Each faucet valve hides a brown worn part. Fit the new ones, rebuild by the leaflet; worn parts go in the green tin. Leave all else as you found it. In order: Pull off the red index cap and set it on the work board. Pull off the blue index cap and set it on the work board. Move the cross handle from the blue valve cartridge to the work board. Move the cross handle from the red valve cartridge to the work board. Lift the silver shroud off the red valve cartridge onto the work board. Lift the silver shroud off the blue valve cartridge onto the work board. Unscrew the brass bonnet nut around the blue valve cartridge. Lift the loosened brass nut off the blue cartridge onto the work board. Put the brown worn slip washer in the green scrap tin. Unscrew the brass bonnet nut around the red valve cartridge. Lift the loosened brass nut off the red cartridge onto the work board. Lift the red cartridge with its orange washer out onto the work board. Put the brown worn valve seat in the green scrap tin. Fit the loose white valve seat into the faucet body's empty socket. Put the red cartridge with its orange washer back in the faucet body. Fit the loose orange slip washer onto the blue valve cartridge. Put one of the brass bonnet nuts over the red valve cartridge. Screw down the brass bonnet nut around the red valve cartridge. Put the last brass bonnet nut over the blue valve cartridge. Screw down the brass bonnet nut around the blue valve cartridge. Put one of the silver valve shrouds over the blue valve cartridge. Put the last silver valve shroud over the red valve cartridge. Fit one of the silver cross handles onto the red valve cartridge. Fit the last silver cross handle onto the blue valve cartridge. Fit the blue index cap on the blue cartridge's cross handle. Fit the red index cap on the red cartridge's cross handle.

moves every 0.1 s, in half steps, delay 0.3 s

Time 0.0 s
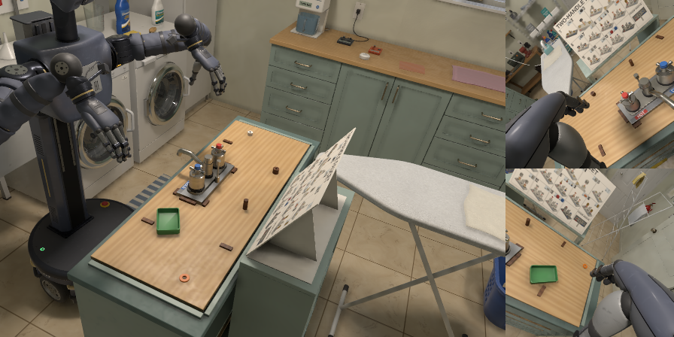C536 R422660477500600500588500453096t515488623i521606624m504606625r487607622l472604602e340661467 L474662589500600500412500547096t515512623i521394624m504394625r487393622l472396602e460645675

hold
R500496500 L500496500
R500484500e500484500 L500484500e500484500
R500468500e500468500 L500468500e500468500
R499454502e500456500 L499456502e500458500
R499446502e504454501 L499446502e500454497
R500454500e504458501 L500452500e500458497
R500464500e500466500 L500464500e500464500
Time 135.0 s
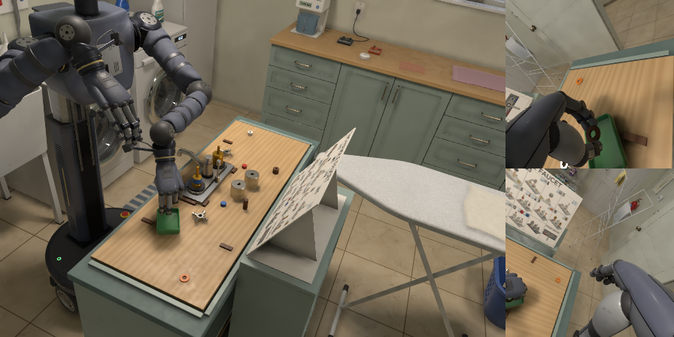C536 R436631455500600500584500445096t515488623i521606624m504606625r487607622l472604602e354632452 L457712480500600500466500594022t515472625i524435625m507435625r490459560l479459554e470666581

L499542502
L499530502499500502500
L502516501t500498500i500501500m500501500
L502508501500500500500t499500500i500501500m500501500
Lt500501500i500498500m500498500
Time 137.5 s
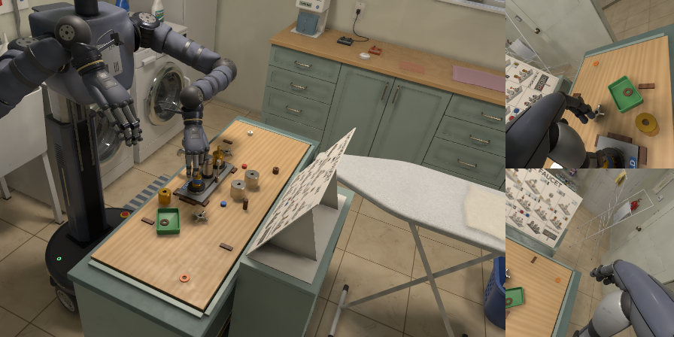C536 R436631455500600500584500445096t515488623i521606624m504606625r487607622l472604602e354632452 L474695518500600500472500596051t515486624i524421626m507420626r490460566l478461559e491654618

L545490595502504501500
L545494593500504500500
L545502593502504501500
L538512582502506501500
L526526561500506500500
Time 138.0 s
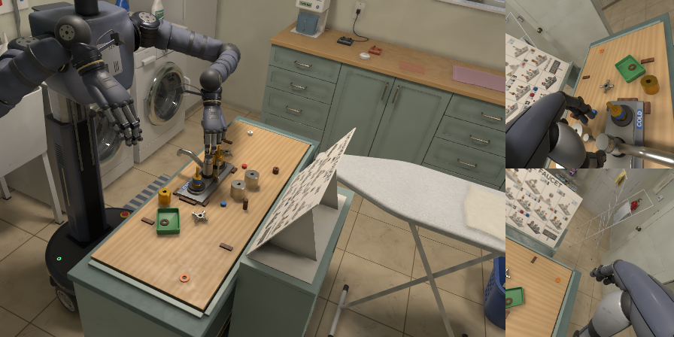C536 R436631455500600500584500445096t515488623i521606624m504606625r487607622l472604602e354632452 L485692540500600500475500597051t515486624i524421626m507420626r490460566l478461559e492649641

L516526535500504500500
L507514513
hold
hold
hold
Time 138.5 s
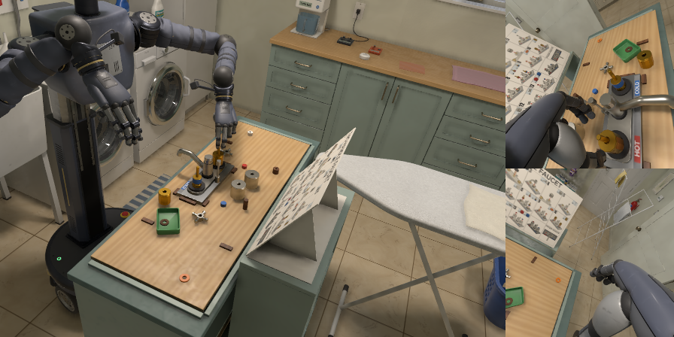C536 R436631455500600500584500445096t515488623i521606624m504606625r487607622l472604602e354632452 L492696557500600500479500598051t515486624i524421626m507420626r490460566l478461559e487647661

L499526502
L500554500e498514496
L500566500
L500558500
L499544502
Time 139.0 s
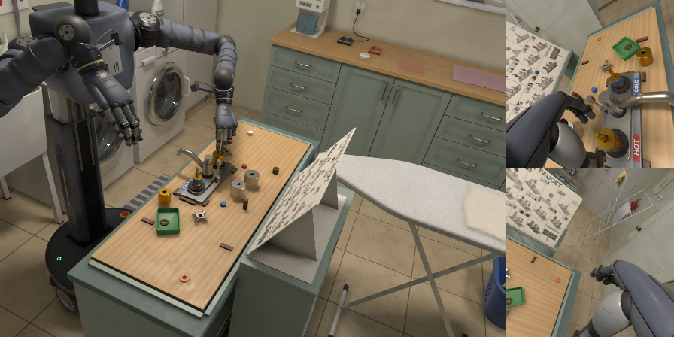C536 R436631455500600500584500445096t515488623i521606624m504606625r487607622l472604602e354632452 L492702556500600500479500598051t515486624i524421626m507420626r490460566l478461559e487649660

L499528502t500496500i500504500m500505500
L500514500t500488500i500512500m500512500
Lt500488500i500513500m500513500
Lt500490500i500506500m500506500
Lt500494499i499504499m499504498
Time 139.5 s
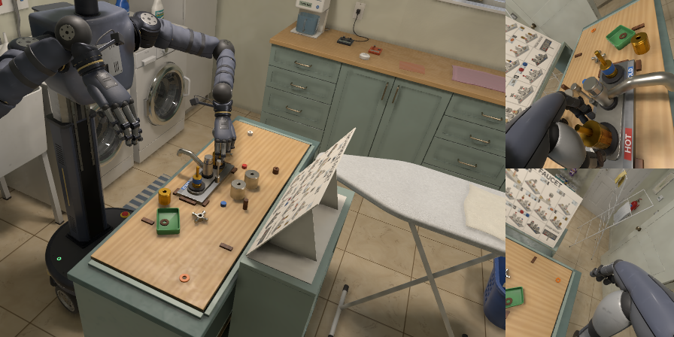C536 R436631455500600500584500445096t515488623i521606624m504606625r487607622l472604602e354632452 L492712557500600500479500598042t515482624i524425626m507425626r490460566l478461559e486653660

L499502502t502476493i498512496m499512495r500499498l501500498
Lt504462485i497520494m499519492r500500497
L500500500t504458482i497522493m499522491l501499497
L500500500500492500500t504457481i497524492m499524490r500500497
L501500498500482500500r500500497l501500498
L501500498501478498500t505460483i498522493m500522491r500500497l500500498
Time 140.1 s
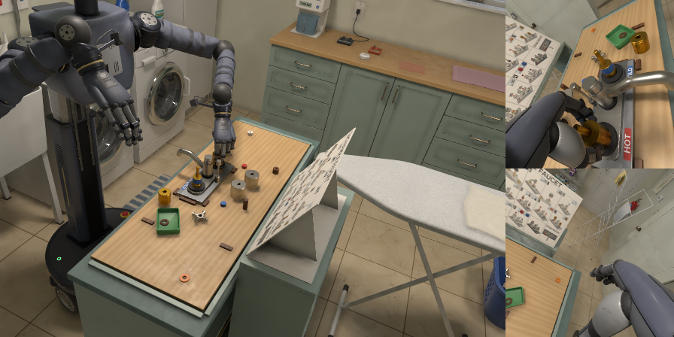C536 R436631455500600500584500445096t515488623i521606624m504606625r487607622l472604602e354632452 L492712556500600500479500598032t515477624i524430625m506429625r490460564l479461558e486653660

L503500500501476498500t506463485i498520494m500521492r500500497l500500498
L502500501500476500500t507467488i498517495m500518493l500500498
L502500501500478500500t507471490i497514496m499516494r500499497l500499498
L502500501500486500500t508474492i497512497m499515495l500499498
Lt509477494i497511497m499514496l500499498
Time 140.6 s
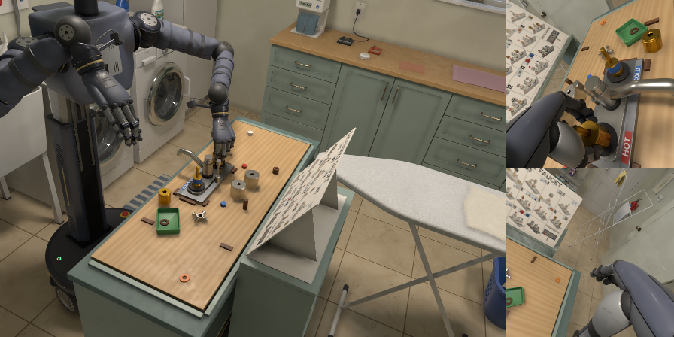C536 R436631455500600500584500445096t515488623i521606624m504606625r487607622l472604602e354632452 L492712556500600500464500593032t511477624i525432625m506429626r490460559l479460554e485655659

Lt510478494i497510497m500513496r499499499
Lt511477494i497511497l500499499
Lt511476493m500514495r500499499
Lt511472491i496514496m500516494r500498499
Lt511470491i496515496
Lt511469490m499517494
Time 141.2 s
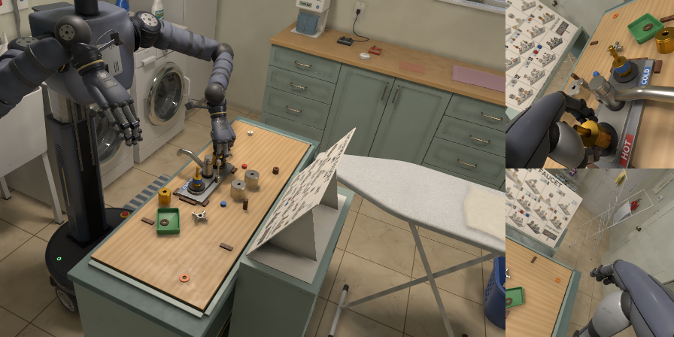C536 R436631455500600500584500445096t515488623i521606624m504606625r487607622l472604602e354632452 L492712556500600500457500590032t512477624i525432626m506430626r490457556l478458551e485656659

Lt511468489i496516495
Lt511469489
Lt511469490
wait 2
L502502501500496500500t512470490i497515495
L502502501500494500500
L502500501500492500500
hold
L502500501500494500500
L502500501500492500500
hold
